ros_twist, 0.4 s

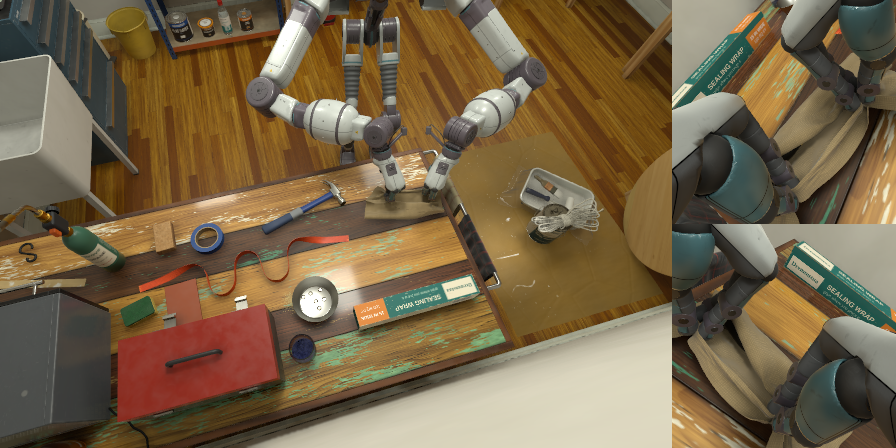R 758 -29 49, -4 1 -100, 95 31 -4, 0, tips 19 50 153, 31 62 155, 4 61 154. L 761 110 47, -5 0 -100, -90 44 4, 0, tips 21 -46 154, 30 -62 155, 5 -58 153. Base. Camera 1440 -278 1192, -44 3 -90, 7 100 0

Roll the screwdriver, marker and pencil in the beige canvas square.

right_twist: {linear: {x: 0.042, y: -0.010, z: 0.042}, angular: {x: 0.01, y: 0.28, z: -0.07}}
right_gripper: {position: 0.000}
right_thumb: {thumb_x: 0.000, thumb_y: 0.000, thumb_z: 0.000}
right_index: {index_x: 0.000, index_y: 0.000, index_z: 0.000}
right_middle: {middle_x: 0.000, middle_y: 0.000, middle_z: 0.000}
left_twist: {linear: {x: 0.043, y: 0.005, z: 0.046}, angular: {x: 0.03, y: 0.27, z: 0.05}}
left_gripper: {position: 0.000}
left_thumb: {thumb_x: 0.000, thumb_y: 0.000, thumb_z: 0.000}
left_index: {index_x: 0.000, index_y: 0.000, index_z: 0.000}
left_middle: {middle_x: 0.000, middle_y: 0.000, middle_z: 0.000}
cmd_vel: {linear: {x: 0.000, y: 0.000}, angular: {z: 0.000}}
